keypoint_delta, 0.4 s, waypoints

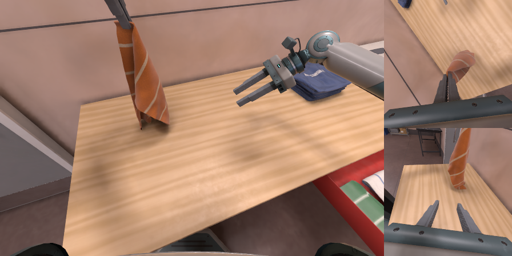R 174 368 457, -74 67 0, 0 0 100, 58. L -182 143 498, 7 91 42, -17 42 -89, 3. Base. Head 0 50. Camera 1434, 0 77 64, 100 0 0

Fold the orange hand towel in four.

R507493508486482499486482499 L548454481491498506485492514 B500500500
